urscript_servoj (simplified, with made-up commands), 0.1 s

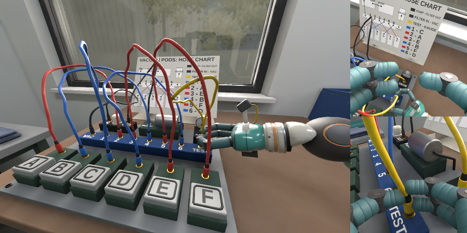R joints 22 39 -26 109 -102 34 -122, 481 -67 74, 50 81 -29, 83 -55 -9, 0, tips 0 -11 128, 12 3 128, -12 10 130. L joints 142 25 -85 88 -95 91 12, 456 -107 436, 75 10 -65, 15 -99 3, 22, tips 0 20 129, 12 -19 130, -12 -19 130. Torso joints 481. Base. Head 0 23. Camera 200 0 252, 92 0 -39, 0 -100 0
right: servoj([0.3898, 0.6876, -0.4487, 1.8973, -1.7827, 0.5847, -2.1247])
right: rq_move(254)
right: set_thumb([0.000, -0.011, 0.128])
right: set_index([0.012, 0.003, 0.128])
right: set_middle([-0.012, 0.010, 0.130])
left: servoj([2.4758, 0.4279, -1.4825, 1.5437, -1.6616, 1.5806, 0.2131])
left: rq_move(210)
left: set_thumb([0.000, 0.020, 0.129])
left: set_index([0.012, -0.019, 0.130])
left: set_middle([-0.012, -0.019, 0.130])
set_torso([0.481])
set_base([0.000, 0.000, 0.0000])
set_head([0.0001, 0.4025])

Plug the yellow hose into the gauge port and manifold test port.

right: servoj([0.3788, 0.6736, -0.4647, 1.8618, -1.7543, 0.5703, -2.1846])
right: rq_move(255)
right: set_thumb([0.000, 0.004, 0.117])
right: set_index([0.012, -0.009, 0.121])
right: set_middle([-0.012, -0.004, 0.121])
left: servoj([2.4800, 0.4283, -1.4815, 1.5405, -1.6618, 1.5826, 0.2100])
left: set_middle([-0.012, -0.019, 0.131])
set_torso([0.480])
